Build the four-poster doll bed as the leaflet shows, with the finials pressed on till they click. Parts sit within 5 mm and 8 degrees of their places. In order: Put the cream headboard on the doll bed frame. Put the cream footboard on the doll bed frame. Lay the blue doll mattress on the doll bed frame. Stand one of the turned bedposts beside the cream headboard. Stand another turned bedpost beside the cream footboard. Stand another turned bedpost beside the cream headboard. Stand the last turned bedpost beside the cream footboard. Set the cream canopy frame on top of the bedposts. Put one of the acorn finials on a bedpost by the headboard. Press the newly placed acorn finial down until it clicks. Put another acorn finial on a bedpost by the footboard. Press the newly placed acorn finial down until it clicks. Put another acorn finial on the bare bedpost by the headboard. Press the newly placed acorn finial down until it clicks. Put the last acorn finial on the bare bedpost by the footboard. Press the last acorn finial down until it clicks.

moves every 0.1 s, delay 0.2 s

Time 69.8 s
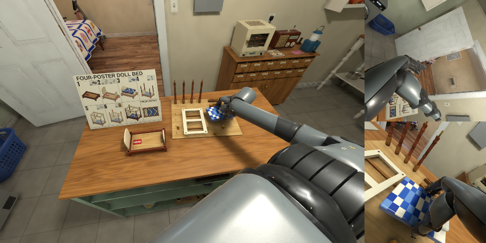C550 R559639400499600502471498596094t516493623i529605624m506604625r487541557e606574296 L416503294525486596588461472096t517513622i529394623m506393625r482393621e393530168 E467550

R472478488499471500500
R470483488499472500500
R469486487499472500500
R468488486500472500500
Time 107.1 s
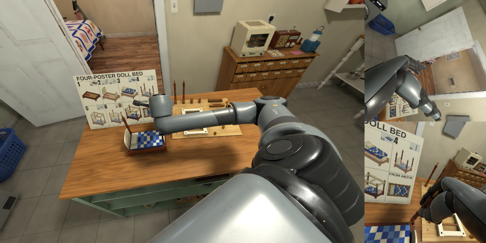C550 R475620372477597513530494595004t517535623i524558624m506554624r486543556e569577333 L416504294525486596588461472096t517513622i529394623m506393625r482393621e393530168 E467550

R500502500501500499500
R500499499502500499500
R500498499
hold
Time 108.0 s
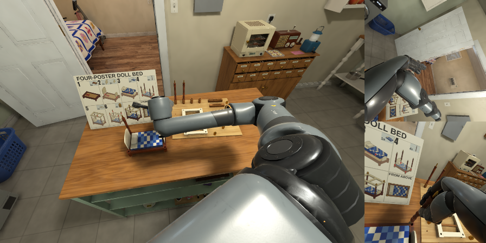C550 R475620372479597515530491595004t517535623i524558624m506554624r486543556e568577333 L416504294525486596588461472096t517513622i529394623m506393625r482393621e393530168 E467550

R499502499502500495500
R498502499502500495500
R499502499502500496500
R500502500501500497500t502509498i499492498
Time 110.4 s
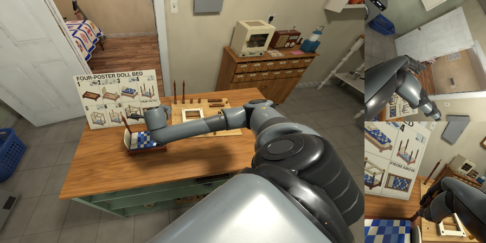C550 R474630372489598518528486595004t517535623i524558625m506554624r486543556e563581333 L416504294525486596588461472096t517513622i529394623m506393625r482393621e393530168 E467550

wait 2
R500500500t501508498i499493498m500498500
R501500500t500503499i500497499m500499500
R501499500t500499500i500501500m500501500
R501499500t500499500
R501499500t500498500i500502500m500502500
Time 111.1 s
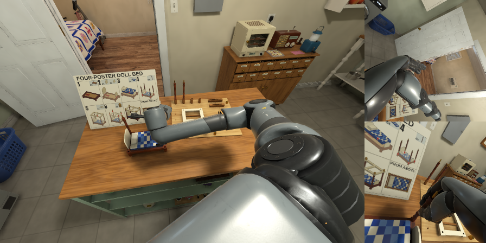C550 R475630372490598518528486595005t517535624i524558625m506554625r486543556e563581333 L416504294525486596588461472096t517513622i529394623m506393625r482393621e393530168 E467550

R502498499t500498500i500502500m500503500
R508494497t500495500i501506500m500507500r500499501
R515489497t500490500i501510499m500513500r500499505
R525484502500499501500t500487500i501514499m500516500
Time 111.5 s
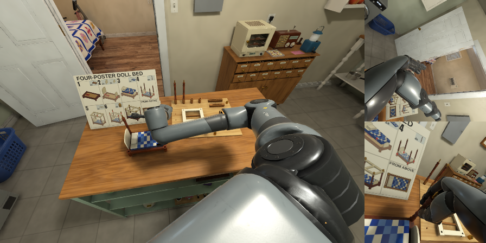C550 R476629371490598518528486595012t516532624i525562625m506558624r486543556e565580333 L416504294525486596588461472096t517513622i529394623m506393625r482393621e393530168 E467550

R533482510499498501500t500490500i501510499r500499505
R538483526498497503500t500495500r500499505
R539487541498496505500i500501500
R537490549498496505500r500499504e531463489
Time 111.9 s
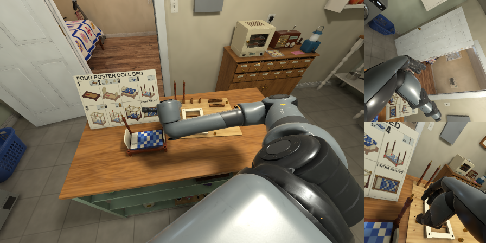C550 R489622377486598517526487596038t516520624i526574624m506574624r487542563e579571330 L416503294525486596588461472096t517513622i529394623m506393625r482393621e393530168 E467550

R534492552497495505500e522467491
R531493554497495505500e515474493
R530495556498496506500
R529496559498496506500
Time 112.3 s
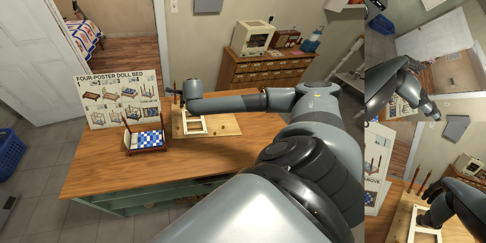C550 R504618399478597511520493598038t516519624i526574624m506574624r487541566e590557326 L416504294525486596588461472096t517513622i529394623m506393625r482393621e393530168 E467550

R526500559497496505500
R515508557498496505500
R504515553499497504500
R492518536499498502500
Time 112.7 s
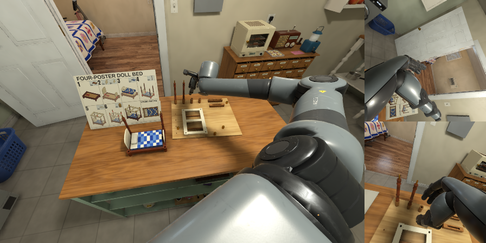C550 R515618424468595505513499599038t516519624i526574624m506574624r487541566e586558329 L416504294525486596588461472096t517513622i529394623m506393625r482393621e393530168 E467550

R484516517
R488510505
R495503500
hold
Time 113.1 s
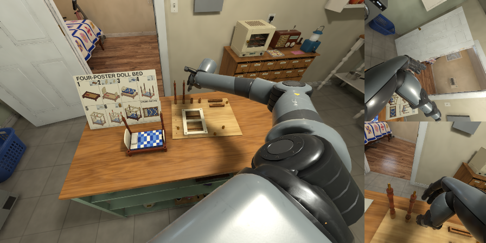C550 R511624434466594503511500599038t516519624i526574624m506574624r487541566e577565333 L416504294525486596588461472096t517513622i529394623m506393625r482393621e393530167 E467550

hold
hold
hold
hold
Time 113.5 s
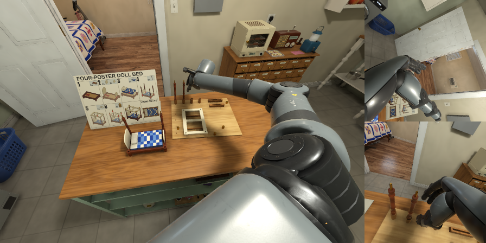C550 R511624434466594504512500599038t516519624i526574624m506574624r487541566e576565334 L416504294525486596588461472096t517513622i529394623m506393625r482393621e393530168 E467550

R500500500
hold
hold
hold
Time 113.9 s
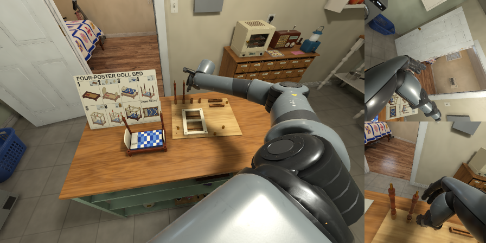C550 R511624434466594504512500599038t516519624i526574624m506574624r487541566e576565334 L416504294525486596588461472096t517513622i529394623m506393625r482393621e393530168 E467550

R496502501t500503500i500498500m500498500
R493503501t500506500i500496500m500495500
R491504501i500496500
R490504501t500505500i500496500m500495500
R489504501t500504500i500496500m500495500
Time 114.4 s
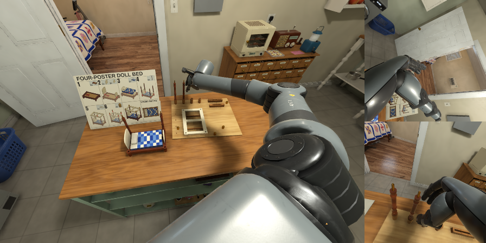C550 R509625434466594504512500599032t516523624i526572624m506571624r487541566e574566334 L416504294525486596588461472096t517513622i529394623m506393625r482393621e393530168 E467550

R491503501t500504500i500496500m500495500
R494502500t500504500i500496500m500495500
R497502500t500505500i500496500m500495500
R499501500t500505500i500496500m500495500
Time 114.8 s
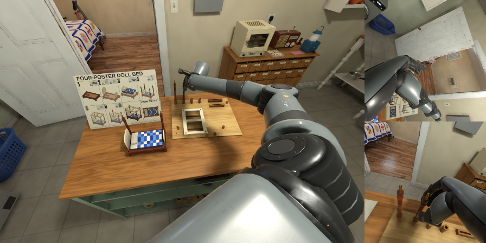C550 R505627435466594504512500599022t517528624i525567624m506565624r487541566e571568335 L416504294525486596588461472096t517513622i529394623m506393625r482393621e393530168 E467550

Rt500505500i500496500m500495500
Rt500505500i500496500m500495500
Rt500505500i500496500m500495500
Rt500505500i500496500m500495500
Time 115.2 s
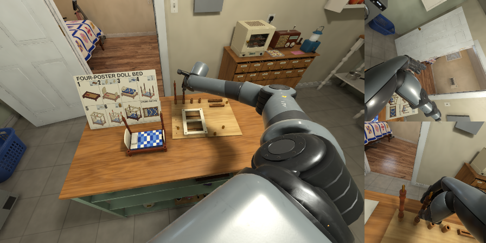C550 R504627435466594504512500599011t517534624i525562624m506559624r487541566e571568335 L416504294525486596588461472096t517513622i529394623m506393625r482393621e393530168 E467550

Rt500502500i500499500m500499500
R500500500t501506498i500498499m500499499
Rt501510496i500497498m500497497r500500497
Rt501511496i500495498m500495497
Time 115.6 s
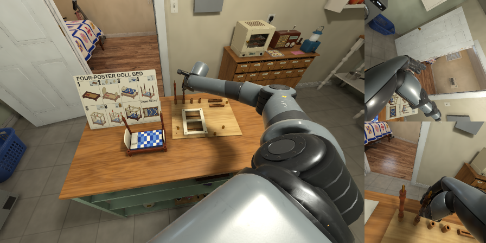C550 R504627435466594504512500599007t517535625i525561625m506557625r487541566e571568335 L416504294525486596588461472096t517513622i529394623m506393625r482393621e393530168 E467550

Rr500500497
Rm500494498r500500497
Rr500500497
R500499500
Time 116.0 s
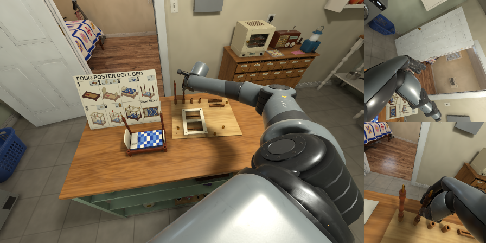C550 R504627435467594504512500599005t516537623i525560624m506558624r487541563e571568335 L416504294525486596588461472096t517513622i529394623m506393625r482393621e393530168 E467550

R500499499r500500497
hold
R500499500
R500499500m500494497r500501498
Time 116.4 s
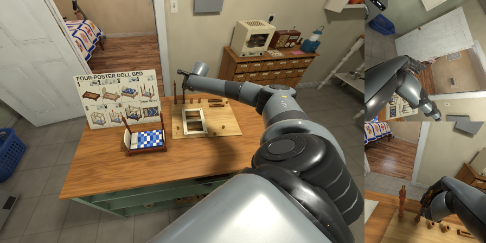C550 R504627434467594504512500599005t516537623i525560624m506558625r487541560e571568335 L416504294525486596588461472096t517513622i529394623m506393625r482393621e393530168 E467550

hold
R500495500
R500487500r500501499e504491500
R500479499e505486502
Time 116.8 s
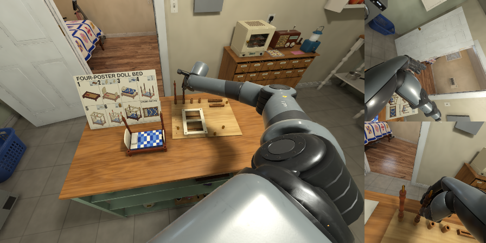C550 R504627435467594504512500599005t516537623i525560624m506558625r487542558e571568335 L416504294525486596588461472096t517513622i529394623m506393625r482393621e393530168 E467550

R500476499
R500474497
R500471492500499500500
R500472478500495500500
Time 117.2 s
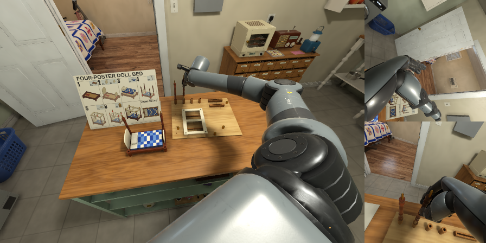C550 R504618434466594504512500599004t516537623i525561624m506556624r486542557e573563336 L416504294525486596588461472096t517513622i529394623m506393625r482393621e393530168 E467550

R499478459499489500500
R498484446499483500500
R497490440499478500500
R497496439499476499500
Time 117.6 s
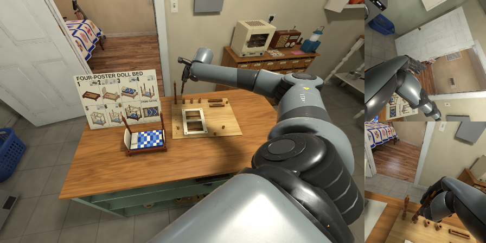C550 R503607421466594500500500600004t516537623i525561624m506556624r486542557e585553330 L416504294525486596588461472096t517513622i529394623m506393625r482393621e393530167 E467550

R496499439499475499500
R492500440499475500500
R488500440499475500500
R482499441499474499500
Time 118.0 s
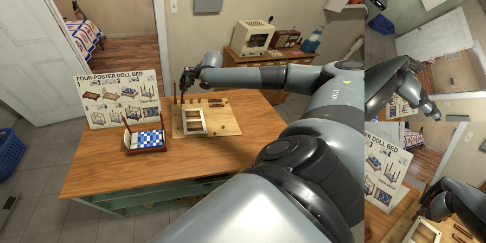C550 R501605395470595489465499594004t516537623i525561624m506556624r486542557e595539321 L416504294525486596588461472096t517513622i529394623m506393625r482393621e393530168 E467550

R475499445499475499500
R467499449500475500500
R461500454500475500500e490518515
R454500460500475500500
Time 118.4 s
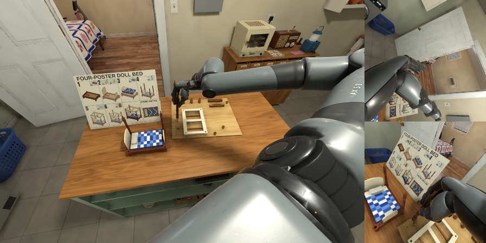C550 R492604370477595479433500574004t516537623i525561624m506556624r486542557e596536319 L416504294525486596588461472096t517513622i529394623m506393625r482393621e393530168 E467550

R449499465500475500500
R446499470500475500500
R444500474501475500500
R443503477501476500500
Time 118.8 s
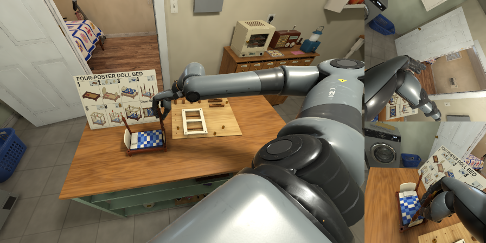C550 R472604352487595472410500544004t516537623i525561624m506556624r486542557e584552331 L416504294525486596588461472096t517513622i529394623m506393625r482393621e393530168 E467550

R443507478501476500500
R445515481502478500500e438519517
R451525485501484500500t502509497i499494498e444518509
R464529491501490500500
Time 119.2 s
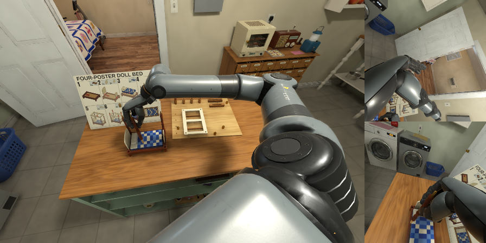C550 R447607342498595470400500507004t516537623i525561624m506556624r486542557e557564341 L416504294525486596588461472096t517513622i529394623m506393625r482393621e393530168 E467550

R481528498501495501500
R493519502
R500509502
R501502501
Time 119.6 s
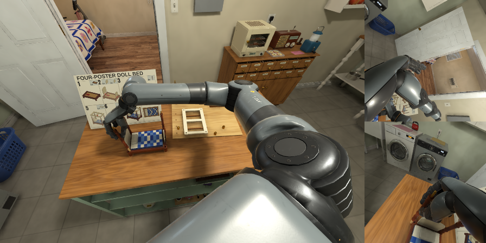C550 R434617339503596471400501493004t517537623i525561624m506556624r486542557e546569342 L416504294525486596588461472096t517513622i529394623m506393625r482393621e394530168 E467550

Rm500497499
hold
R500500500501500502500
R501501500502500504500
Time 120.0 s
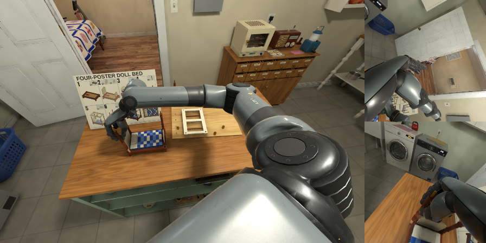C550 R433620339502596471400500494004t517537623i525561624m506556624r486542557e545570341 L416503294525486596588461472096t517513622i529394623m506393625r482393621e393530168 E467550

R502501499503500506500t501506499i500495499m500499500
R503501498503500506500
R502501499502500505500t501506498
R501502499502500504500m500498499
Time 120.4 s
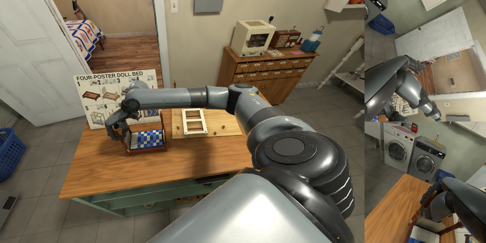C550 R434620339496597475400494494004t517537623i525561624m506556624r486542557e549572340 L416503294525486596588461472096t517513622i529394623m506393625r482393621e393530168 E467550

R500503499
R500504500
R500505500
R500505500
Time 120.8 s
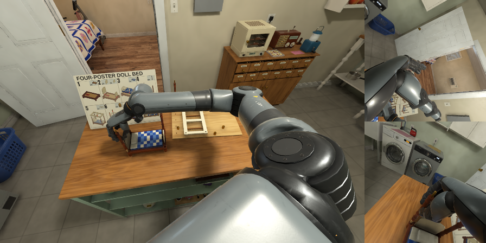C550 R434621339491597477401490494005t517537623i525561625m506556624r486542557e550573340 L416503294525486596588461472096t517513622i529394623m506393625r482393621e393530168 E467550

R500505500
R500505500
R500506500
R500506500
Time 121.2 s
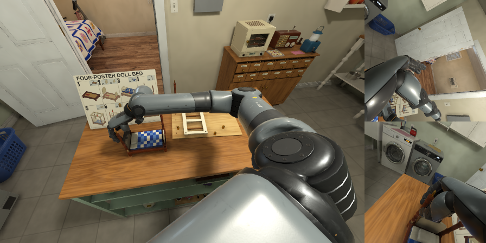C550 R434624339491597477401490494005t517537623i525560625m506555624r486542557e550574339 L416503294525486596588461472096t517513622i529394623m506393625r482393621e393530168 E467550

R500505500
R500505500
R500505500
R500505499
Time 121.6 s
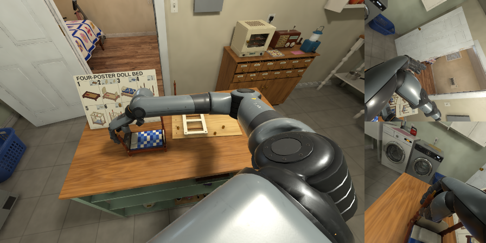C550 R434626339491597477401490494005t517537623i525560625m506555624r486542557e550575339 L416503294525486596588461472096t517513622i529394623m506393625r482393621e393530168 E467550

R500505500
R500506500
R500506500
R500505500t501507498
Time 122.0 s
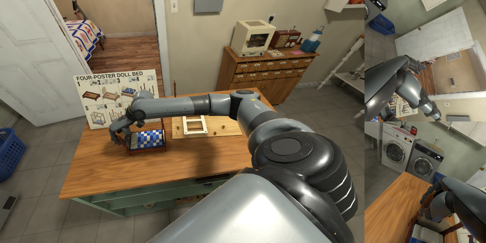C550 R434628339491597477401490494005t517537623i525560625m506555624r486542557e549576339 L416503294525486596588461472096t517513622i529394623m506393625r482393621e393530168 E467550

R501504499t501508498i500494498
R500500500m500498499
R500499500t501509498
hold
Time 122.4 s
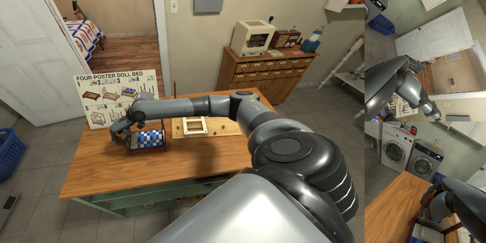C550 R434630339491597477401490494004t517537623i525560625m506555624r486542557e549577339 L416503294525486596588461472096t517513622i529394623m506393625r482393621e393530168 E467550

Ri499493498
Rm500497499
hold
Rt501506498i500495498m500498499
Rt500502500i500499500m500499500
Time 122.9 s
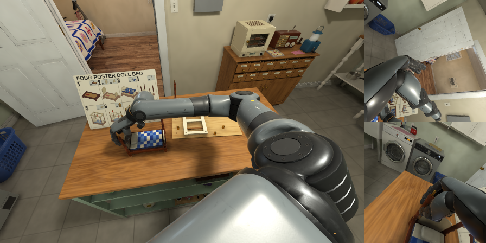C550 R434629339492597477401490494004t517538624i525561625m506556624r486542557e549576338 L416503294525486596588461472096t517513622i529394623m506393625r482393621e393530168 E467550

R500499501t500499500i500501500m500501500
Rt500499500i500501500m500502500
R500499501t500498500i500502500m500503500
Rt500498500i500502500m500503500
R500498503t500492500i501506500m500507500r500499502
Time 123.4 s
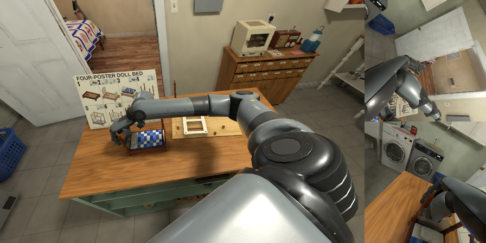C550 R434629339492597477401490494008t516536624i525563625m506558624r486542557e549576339 L416503294525486596588461472096t517513622i529394623m506393625r482393621e393530168 E467550

R499494509t500488500i501511500m500512500r500499505
R499487515500501500500t500486500i501512500m500514500r500499505
R502476519500502500500i501507499r500499506
R507467523500504500500i500501499r500499505
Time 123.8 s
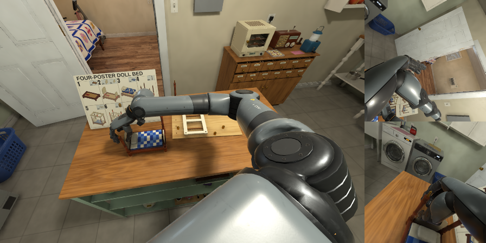C550 R434626343491597477401490494029t516525624i526573625m506569624r487541561e549575339 L416503294525486596588461472096t517513622i529394623m506393625r482393621e393530168 E467550

R517463532499508499500i500499500r500499504
R526466540498513499500
R532473546498516499500r500500501
R535480548498518498500e524482499
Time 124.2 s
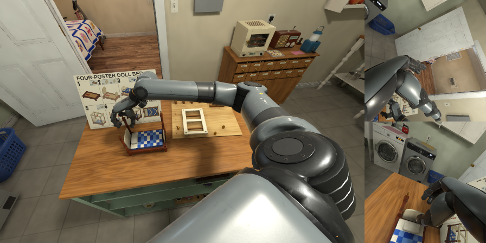C550 R439613354490597477401490504038t516520624i526574625m506574624r487540566e553569341 L416503294525486596588461472096t517513622i529394623m506393625r482393621e393530168 E467550

R535485549498518498500e523484497
R536488550498518499500e521486496
R537490550497518499500e518487496
R537490551498519499500
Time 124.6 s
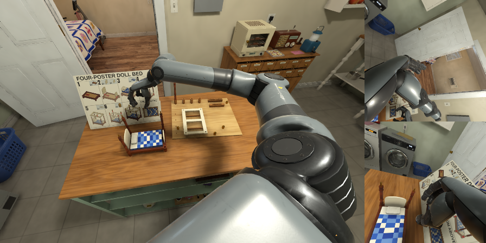C550 R456604378485596478406493534038t516520624i526574625m506574624r487540566e566561340 L416503294525486596588461472096t517513622i529394623m506393625r482393621e393530168 E467550

R536491550498519499500
R537491550498518499500
R538491550498518500500
R537492550498518500500
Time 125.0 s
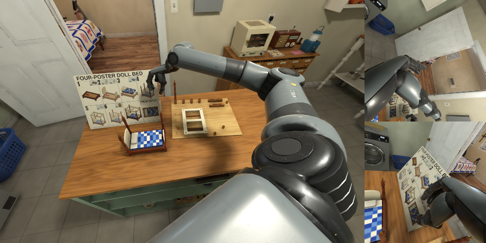C550 R473599401479596479419496559038t516520624i526574625m506574624r487540566e570557338 L416503294525486596588461472096t517513622i529394623m506393625r482393621e393530168 E467550

R537496551498519500500
R535503550498519500500e492497504
R532518547498518500500
R526531541499517500500
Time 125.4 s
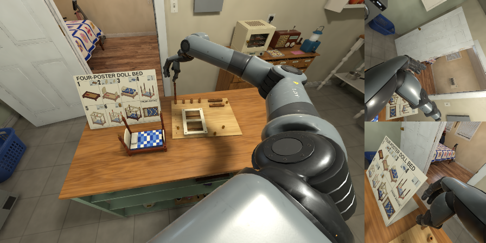C550 R489598423473594482440498580038t516520624i526574625m506574624r487540566e569555339 L416503294525486596588461472096t517513622i529394623m506393625r482393621e393530168 E467550

R516546529499515500500
R506552517500511500500
R499545506500506500500
R497530500501503500500
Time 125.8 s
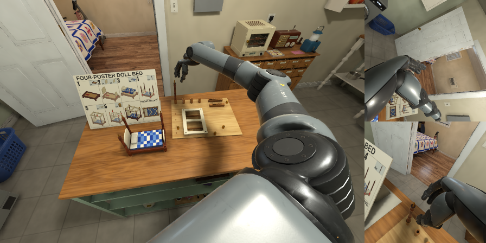C550 R497615436469594485458500591038t516520624i526574625m506574624r487540566e561562341 L416503294525486596588461472096t517513622i529394623m506393625r482393621e393530168 E467550

R497515499
R499505499
hold
hold
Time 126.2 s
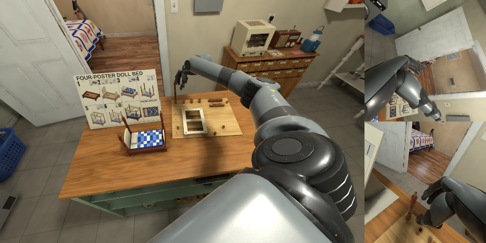C550 R496623437468594487461500592038t516520624i526574625m506574624r487540566e559566340 L416503294525486596588461472096t517513622i529394623m506393625r482393621e393530168 E467550

R496501498t500505500i500496500m500497500
R493503496t500506500i499495500m500495500
R490504495t500506500i499494500
R488505495t500505500i499494500m500495500
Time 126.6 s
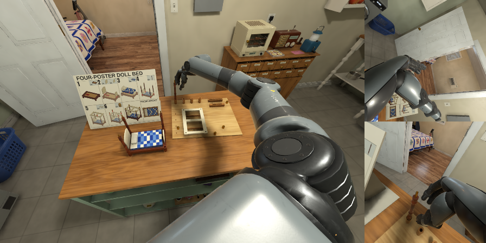C550 R495624436468594487461500592034t516522624i526572625m506573624r487540566e559566340 L416503294525486596588461472096t517513622i529394623m506393625r482393621e393530168 E467550

R489505495t500505500i499494500m500495500
R491504496t500505500i499494500m500495500
R494503497t500505500i499494500m500495500e498498501
R496502498t500505500i499494500m500495500
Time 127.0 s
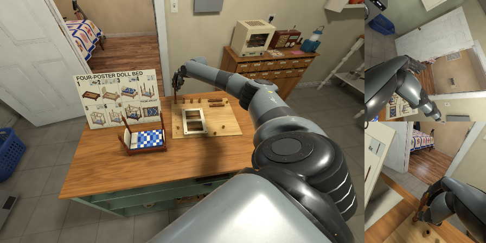C550 R491626434469594487461500592021t516528624i525565625m506566624r487540566e559567340 L416503294525486596588461472096t517513622i529394623m506393625r482393621e393530168 E467550

Rt500505500i499494500m500495500
Rt500505500i499494500m500495500
Rt500506499i499493499m500495500
Rt500502499i500497499m500499500
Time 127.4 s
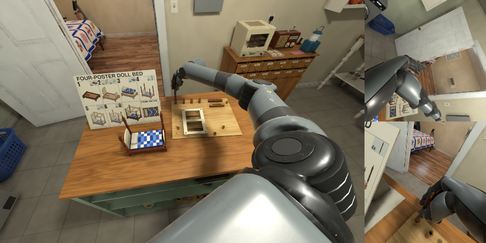C550 R489627434468594487461500592008t517534624i524557625m506560625r487540566e558567340 L416504294525486596588461472096t517513622i529394623m506393625r482393621e393530168 E467550

Rt501506498i500497499m500499499
Rt501510497i500497498m500497498r500500497
Rt502512496i500495498m500496497
Rt501508498i500497499m500497499r500500497
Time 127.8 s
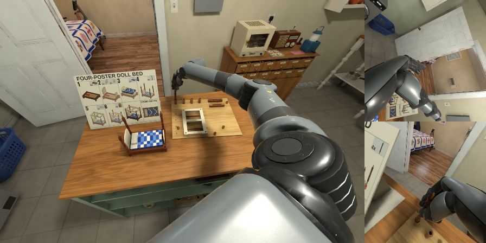C550 R489627434468594487461500592005t516536624i524555625m506559625r487540566e558567340 L416504294525486596588461472096t517513622i529394623m506393625r482393621e393530168 E467550

Rt501507498m500497499r500500497
Rt501506498i500496499r500500497
R500498500m500496498
R500491500r500500497
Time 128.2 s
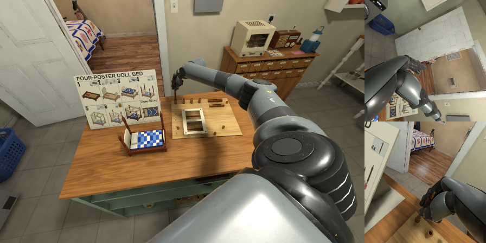C550 R489627434468594487461500592005t517536623i524556625m506560624r487540562e558567340 L416504294525486596588461472096t517513622i529394623m506393625r482393621e393530168 E467550

R500483500
R500477500
R500475499i500497499m500497499r500501498
R501471498
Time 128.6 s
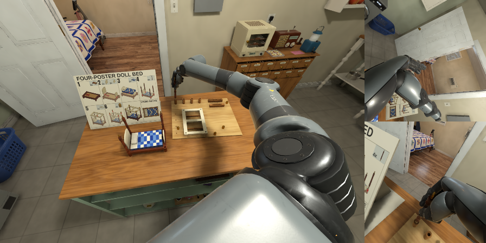C550 R489621434468594487461500592005t517536623i524555625m506559624r487540559e560565340 L416504294525486596588461472096t517513622i529394623m506393625r482393621e393530168 E467550

R500466496500498500500
R498459487500496500500r500502499
R496453476499494499500
R496456464499491499500e526477492
